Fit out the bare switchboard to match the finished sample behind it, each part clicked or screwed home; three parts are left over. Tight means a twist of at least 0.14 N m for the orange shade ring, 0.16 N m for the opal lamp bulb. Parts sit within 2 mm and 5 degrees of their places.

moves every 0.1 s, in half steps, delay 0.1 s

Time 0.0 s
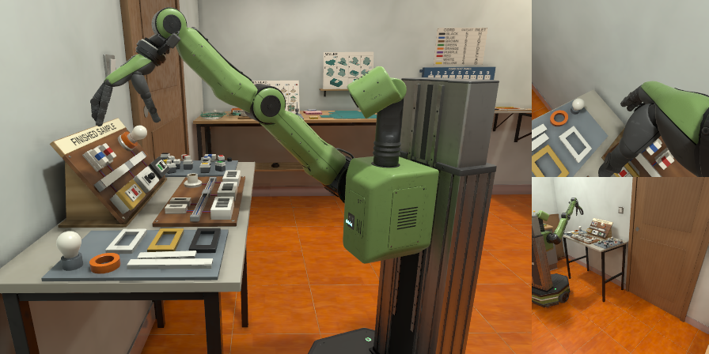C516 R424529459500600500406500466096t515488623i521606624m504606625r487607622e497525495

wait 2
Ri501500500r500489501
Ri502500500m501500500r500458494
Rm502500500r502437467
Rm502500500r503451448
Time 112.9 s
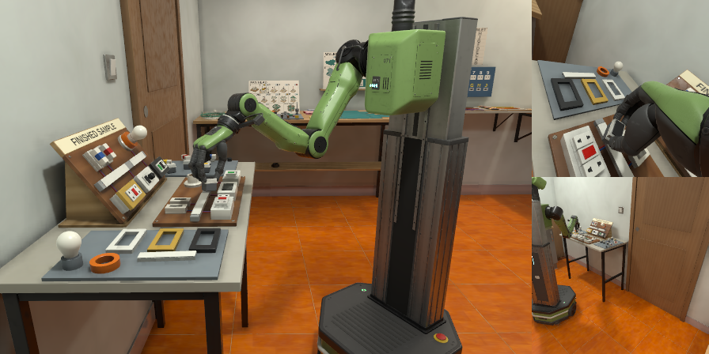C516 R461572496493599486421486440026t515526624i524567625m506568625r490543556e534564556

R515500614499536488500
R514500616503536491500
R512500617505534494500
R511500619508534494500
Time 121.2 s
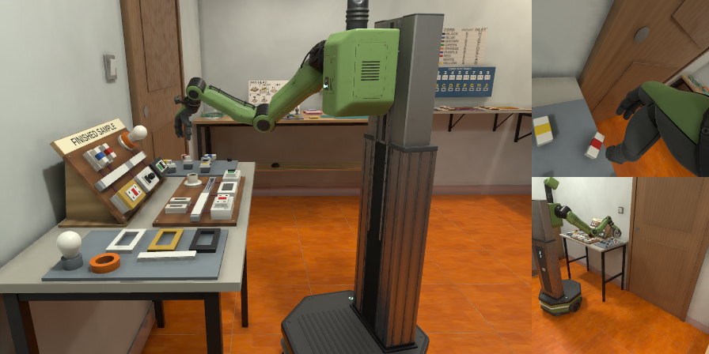C516 R414571640501600503439498579056t514511624i524582625m506582625r490540566e497552628

hold
hold
R501532494498500501500
R502564492497500502500
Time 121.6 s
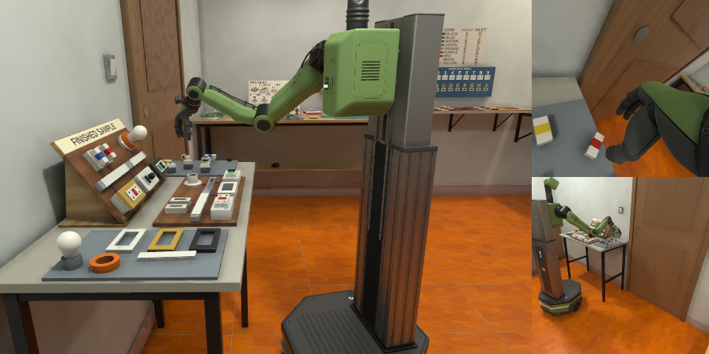C516 R413572640500600502439498579056t514511624i524582625m506582625r490540566e497552628

R502580492496500501500
R501574494496500501500
R501558497
R500536500498498501500
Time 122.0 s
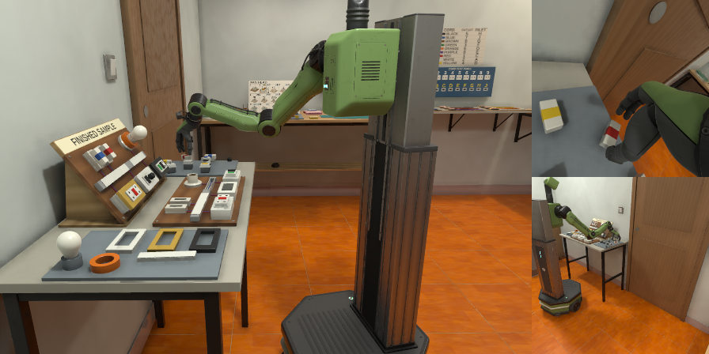C516 R414588638500600499439501579056t514511624i524582625m506582625r490540566e501557626

R499516498
hold
R502500499
hold
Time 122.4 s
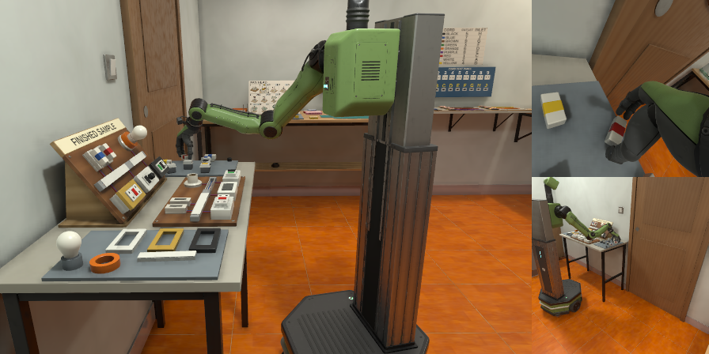C516 R414591638500600499438501579056t514511624i524582625m506582625r490540566e502558625

Rt501505500i500496500m500496500
Ri500495500m500495500
Rt500505500i500495500m500495500
Rt500504500i500495500m500495500
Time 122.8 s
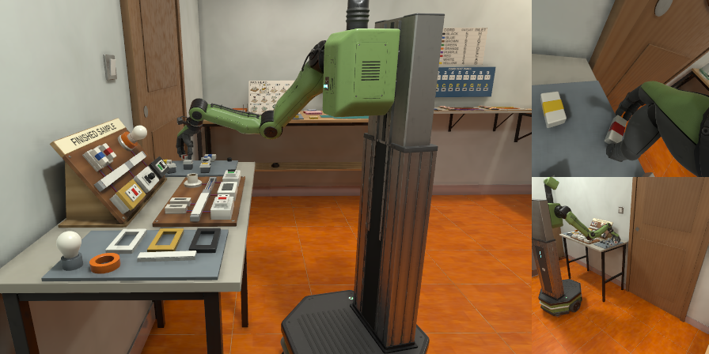C516 R414591638500600499438501579048t515516624i524578626m506578625r490540566e503559626

Rt500504500i500495500m500495500
Rt500499500i500499500m500495500
Rt500506499i500497499m500498499
Rt501517497i499493499m500494498r500500498
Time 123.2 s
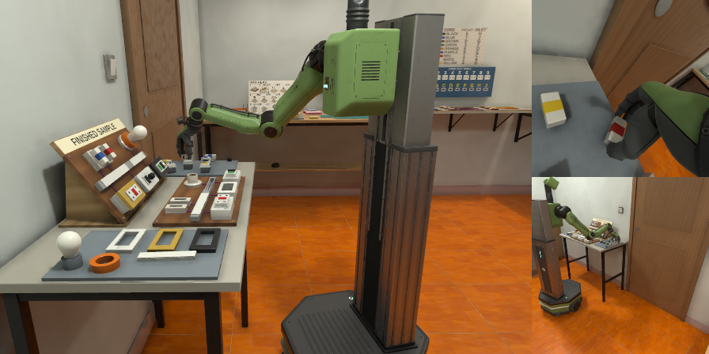C516 R414591638500600499438501579044t515516624i524575626m506574626r490540566e502558626

Rt502528493i499488497m500489496r500500497
Rt502528493i499486497m500487496r500500497
R500496500t502528493i499484497m499486496r500500497
R500474500r500500497
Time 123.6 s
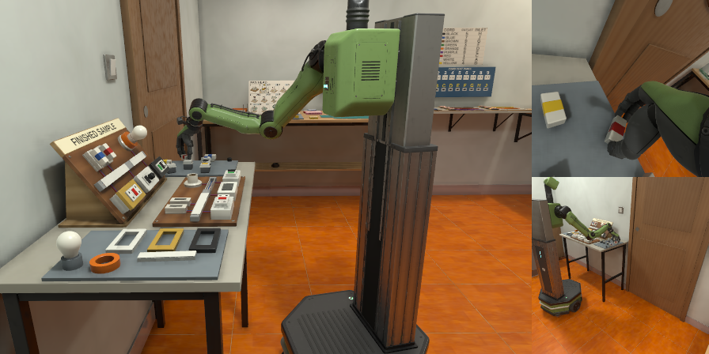C516 R414591638500600499438501579040t515519624i524574625m507574625r490540562e502558626

R498448501503500501500i498485497r500500497
R500432500504500499500t503529492r500500497
R507430495504498499500
R527440486512488504500r500501498
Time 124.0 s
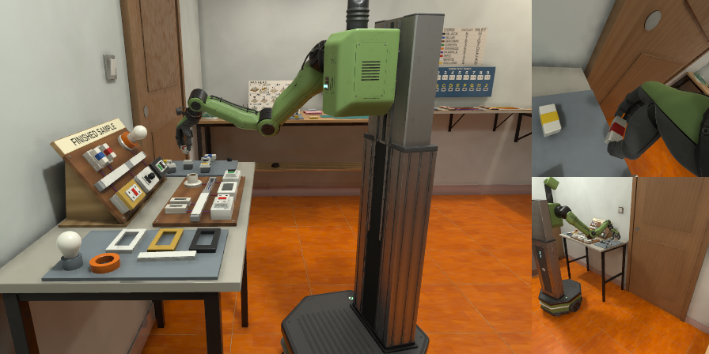C516 R414580638500600501438499579040t515518624i524574625m506574625r490541559e500556627

R550456478519478506500
R555478474516478506500
R545494477512480504500r500501499
R524502486508488502500
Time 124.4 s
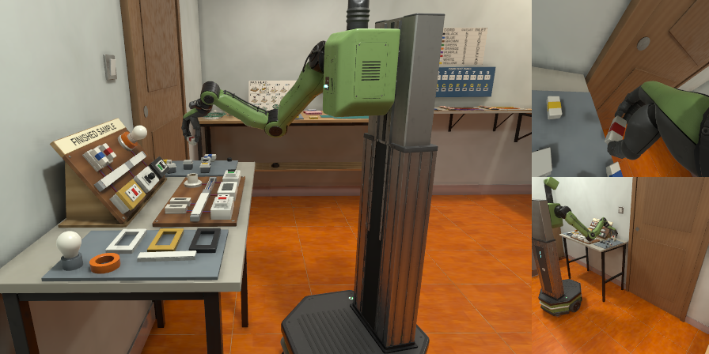C516 R424572634494599512428487568040t515519624i523574625m506574625r490542557e507558632

hold
hold
R501500497499500498500
R501500497
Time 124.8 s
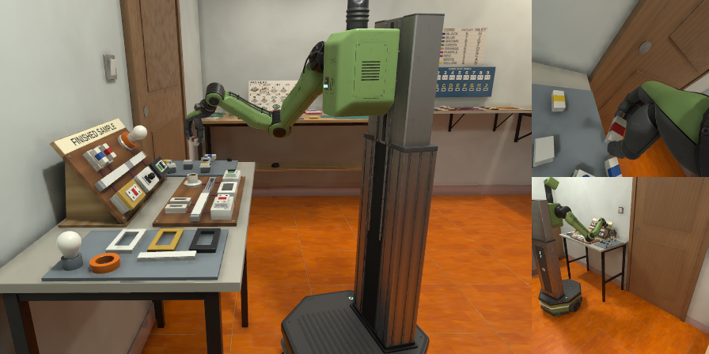C516 R425572633493599514426486565040t515519624i523574625m506574625r490542556e511559634

B500500501
B498500506
B495500516
B491500527
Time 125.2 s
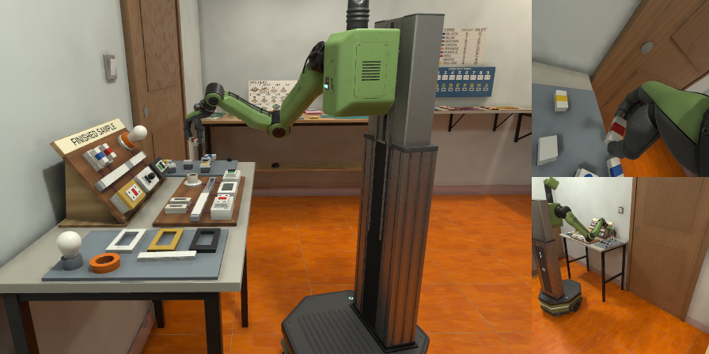C516 R425573632494599514425486564040t515519624i523574625m506574625r490542556e510559633

B488500539
R501498497 B485499549
B482499558
B480499564
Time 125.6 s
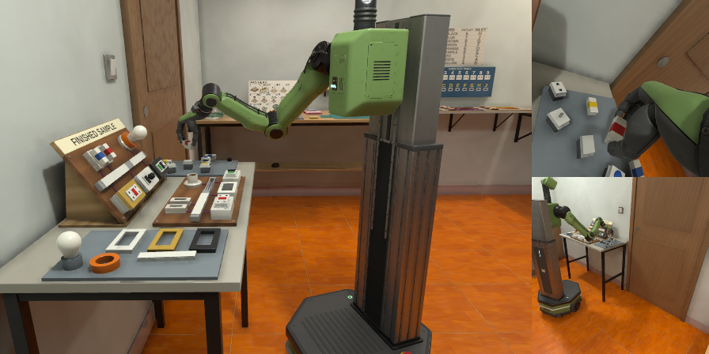C516 R422572613492599513417486554040t515519624i523574625m506574625r490542556e507559626

B478499570
R502498499 B476498575
B475498578
B475498579
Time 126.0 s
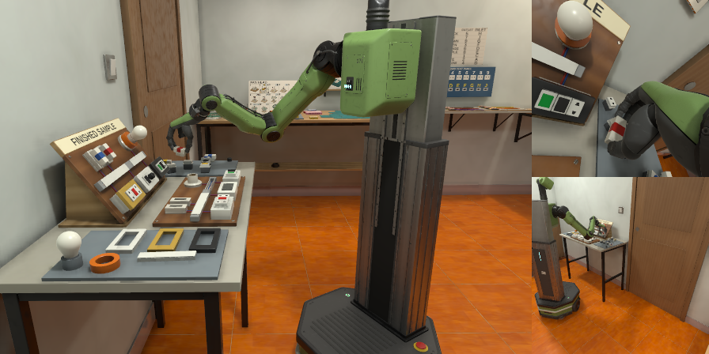C516 R422572582489599511408486535040t515519624i523574625m506574625r490542556e502559613

B476498579
B476498577
R499500498 B477498572
B479498566
